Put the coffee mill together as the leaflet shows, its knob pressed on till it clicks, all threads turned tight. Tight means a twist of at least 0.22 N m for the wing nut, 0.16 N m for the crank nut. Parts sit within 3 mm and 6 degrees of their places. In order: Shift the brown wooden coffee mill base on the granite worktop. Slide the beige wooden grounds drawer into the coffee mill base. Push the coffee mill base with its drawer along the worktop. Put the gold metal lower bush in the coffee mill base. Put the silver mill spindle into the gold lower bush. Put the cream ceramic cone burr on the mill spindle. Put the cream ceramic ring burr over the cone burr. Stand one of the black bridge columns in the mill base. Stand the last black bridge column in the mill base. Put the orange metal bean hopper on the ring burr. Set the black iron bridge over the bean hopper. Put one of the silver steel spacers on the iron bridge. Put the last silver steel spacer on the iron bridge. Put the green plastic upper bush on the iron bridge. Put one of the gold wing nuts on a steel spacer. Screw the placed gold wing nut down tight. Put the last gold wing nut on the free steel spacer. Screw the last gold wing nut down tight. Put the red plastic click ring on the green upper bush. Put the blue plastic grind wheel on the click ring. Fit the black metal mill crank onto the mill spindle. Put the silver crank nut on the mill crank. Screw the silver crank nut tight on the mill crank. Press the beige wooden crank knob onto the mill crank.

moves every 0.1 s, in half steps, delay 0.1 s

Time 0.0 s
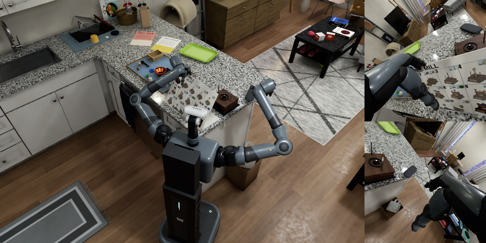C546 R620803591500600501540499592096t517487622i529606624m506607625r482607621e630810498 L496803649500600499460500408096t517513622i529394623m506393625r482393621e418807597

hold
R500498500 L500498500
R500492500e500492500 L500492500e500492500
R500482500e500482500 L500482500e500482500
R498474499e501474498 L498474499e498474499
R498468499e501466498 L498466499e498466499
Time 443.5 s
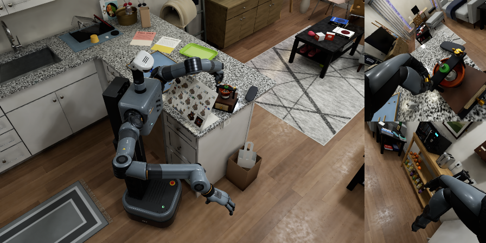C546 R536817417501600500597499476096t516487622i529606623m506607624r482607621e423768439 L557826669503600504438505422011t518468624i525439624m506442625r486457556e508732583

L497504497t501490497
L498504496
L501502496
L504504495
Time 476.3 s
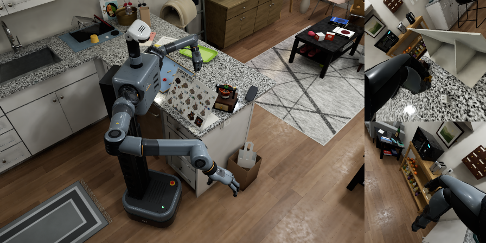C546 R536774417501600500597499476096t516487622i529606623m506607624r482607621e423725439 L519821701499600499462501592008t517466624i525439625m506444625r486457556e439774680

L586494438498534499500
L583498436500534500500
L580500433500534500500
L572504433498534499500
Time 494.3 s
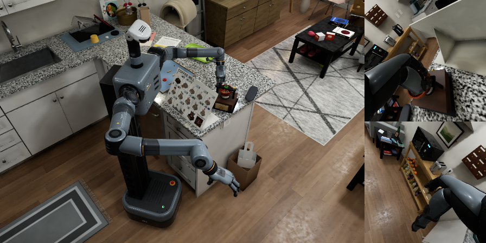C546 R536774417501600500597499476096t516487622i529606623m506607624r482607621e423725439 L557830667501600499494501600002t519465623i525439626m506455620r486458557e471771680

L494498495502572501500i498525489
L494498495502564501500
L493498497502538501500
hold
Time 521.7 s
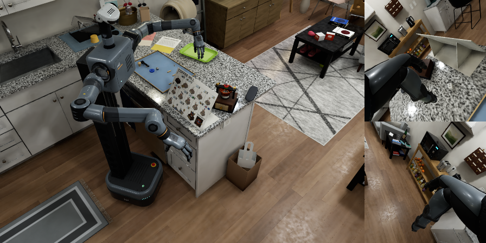C546 R487774465501600500597499474096t516487622i529606623m506607624r482607621e375725490 L519800722500600500464500593074t517499624i528409625m506408625r487460567e427752737

L431542573502498501500t500499500i500501500m500502500r500500501e444510509
L430544567t500498500i500501500r500500501e447508506
L427544565502498501500t501485499i499508499m500508499r500500498e449514503
L426546563499498502500t500501500i500501500m500502500r500500499e447514498
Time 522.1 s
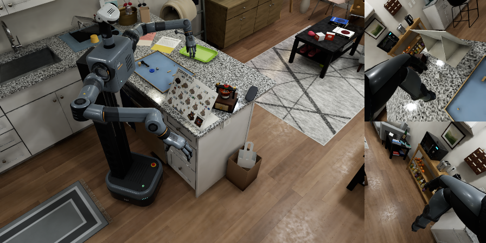C546 R487774465501600500597499474096t516487622i529606623m506607624r482607621e375725490 L503809738500600500462500593066t517494624i527412625m506411625r487460567e414755738

L423548561499498502500t500498500i500502500m500503500
L421548557t500506499i500498500m500499500r500500501
L420550551502498501500t500503499
L418550547m500499500
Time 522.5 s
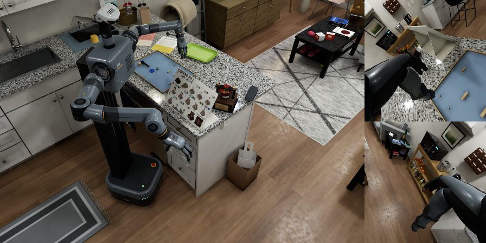C546 R487774465501600500597499474096t516487622i529606623m506607624r482607621e375725490 L486820751500600500461500592060t517491624i527414625m506414624r487460566e403759738

L415550545500498500500e455508492
L413552540500498500500e456506490
L413552538e458508489
L414552533500498500500e462510487
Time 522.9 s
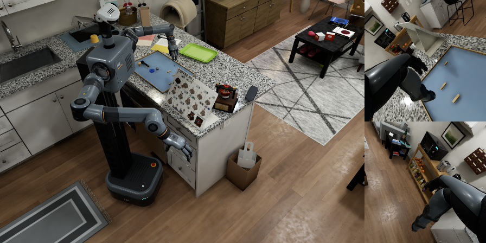C546 R487774465501600500597499474096t516487622i529606623m506607624r482607621e375725490 L467831760500600500459500591063t517493623i527414625m506413624r487460566e393761736

L412552532
L411554528502498501500
L410554522502498501500
L410554520500498500500
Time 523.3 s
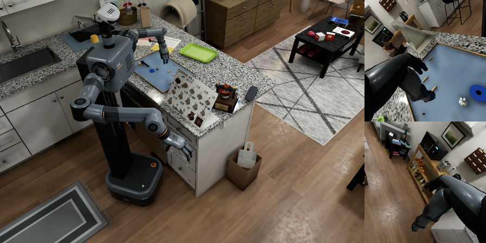C546 R487774465501600500597499474096t516487622i529606623m506607624r482607621e375725490 L447843767500600500458500591063t517493623i527414625m506413624r487460567e385764732

L411556518500498500500
L417554513
L431550509500498503500
L447542506
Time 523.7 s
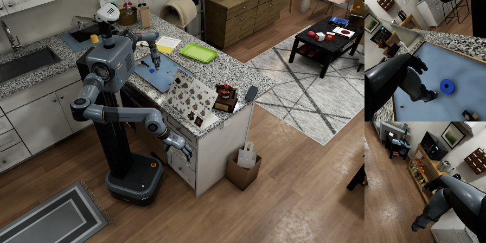C546 R487774465501600500597499474096t516487622i529606623m506607624r482607621e375725490 L428855771500600500457500590063t517493623i527414625m506413624r487460567e380768729

L465532502500498500500
L482524501
L493512499
hold
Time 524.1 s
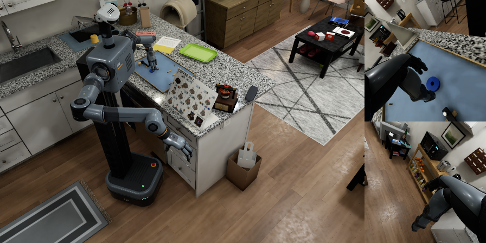C546 R487774465501600500597499474096t516487622i529606623m506607624r482607621e375725490 L421862771500600500456500590063t517493623i527414625m506413624r487460567e380771727

L499500502
hold
hold
L500508500
L498520499e510502503
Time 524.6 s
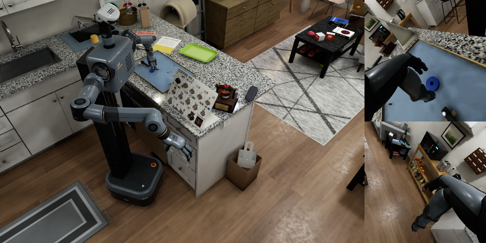C546 R487774465501600500597499474096t516487622i529606623m506607624r482607621e375725490 L421862772500600500456500590063t517493623i527414625m506413624r487460567e380771727

L498530499
L502532501
L503524500
L501512498
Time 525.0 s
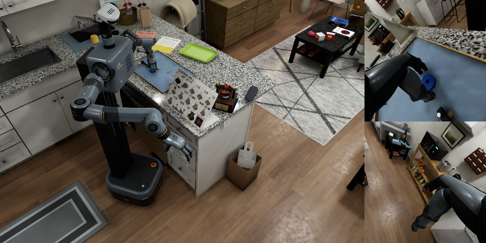C546 R487774465501600500597499474096t516487622i529606623m506607624r482607621e375725490 L421868771500600500456500590063t517493623i527414625m506413624r487460567e384773728

L498506499
hold
Lt500494500i500505500m500505500
hold
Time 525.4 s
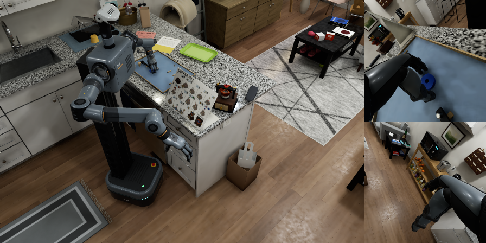C546 R487774465501600500597499474096t516487622i529606623m506607624r482607621e375725490 L421869771500600500456500590063t517493623i527414625m506414624r487460567e386774727

Lt500494500
Lt500495500i500505500m500505500
Lt500495500m500505500
Li500505500m500505500
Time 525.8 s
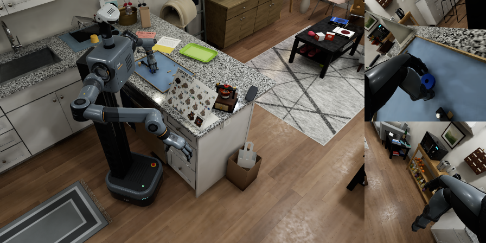C546 R487774465501600500597499474096t516487622i529606623m506607624r482607621e375725490 L421869771500600500456500590053t517488623i527418625m506420624r487460567e385774727

Lt500495500i500505500m500505500
Li500505500m500504500
Lt500496500i500505500m500504500
Lt500496500i500505500m500504500
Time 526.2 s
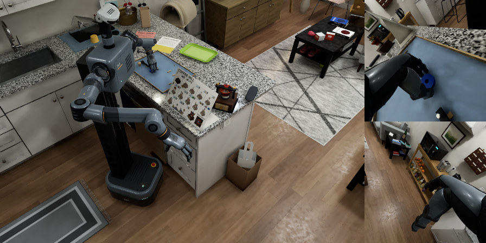C546 R487774465501600500597499474096t516487622i529606623m506607624r482607621e375725490 L421869771500600500456500590045t516485623i526421625m506426624r487460567e385774727

Lt500496500i500505500m500504500
Lt501500500i499505500m500499500
Li499506500m500499500
Li499506500
Li499506499
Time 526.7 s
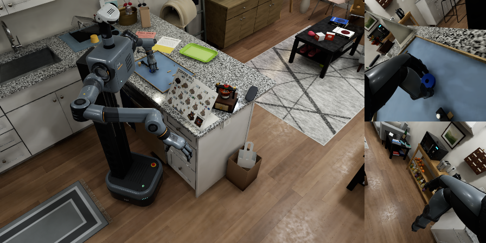C546 R487774465501600500597499474096t516487622i529606623m506607624r482607621e375725490 L421869771500600500456500590042t517484623i526425625m506427624r487460567e385774727

Li499507499
hold
Lt500495500i500502500m500502500
Lt500490499i500503499m500504499r500500498
